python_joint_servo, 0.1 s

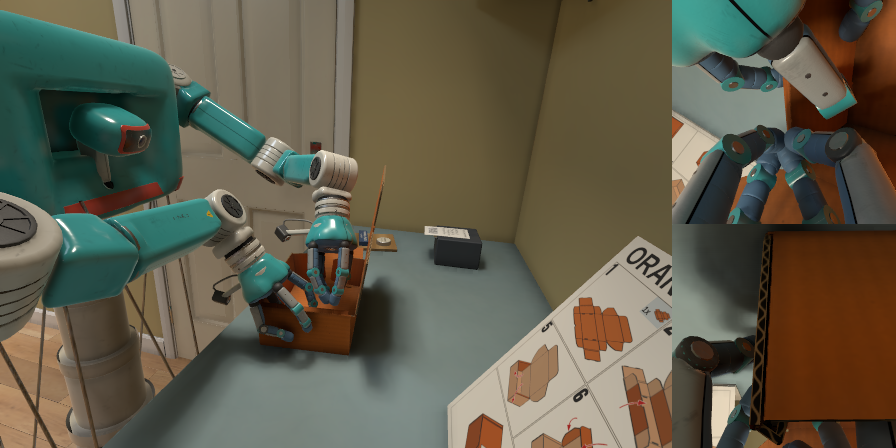R joints 56 26 -78 103 20 -83 45, 467 -62 46, 61 2 -80, 55 72 43, 36, tips 0 -25 123, 25 0 123, 0 25 123, -25 0 123. L joints 57 14 -49 71 66 -66 6, 517 -55 99, 11 -57 -82, -67 57 -48, 5, tips 0 9 123, 7 0 124, 0 -9 127, -2 0 124. Torso joints 493. Base. Camera 605 -529 373, -16 94 -30, 98 18 2
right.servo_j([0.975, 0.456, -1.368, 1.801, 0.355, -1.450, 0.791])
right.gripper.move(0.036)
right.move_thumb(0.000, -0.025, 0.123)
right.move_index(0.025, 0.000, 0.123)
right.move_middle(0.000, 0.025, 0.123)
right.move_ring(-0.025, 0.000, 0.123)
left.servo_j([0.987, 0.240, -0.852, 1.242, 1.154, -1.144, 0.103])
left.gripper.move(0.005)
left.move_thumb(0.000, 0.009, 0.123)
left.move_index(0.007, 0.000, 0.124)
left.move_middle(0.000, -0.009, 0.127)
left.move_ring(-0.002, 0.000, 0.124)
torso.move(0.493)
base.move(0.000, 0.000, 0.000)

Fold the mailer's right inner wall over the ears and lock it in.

right.servo_j([0.974, 0.456, -1.369, 1.799, 0.354, -1.449, 0.790])
right.gripper.move(0.037)
right.move_ring(-0.025, 0.000, 0.124)
left.servo_j([0.995, 0.242, -0.849, 1.250, 1.155, -1.155, 0.112])
left.gripper.move(0.000)
left.move_thumb(0.000, 0.006, 0.121)
left.move_index(-0.001, 0.000, 0.120)
left.move_middle(0.000, -0.002, 0.121)
left.move_ring(0.000, 0.000, 0.119)
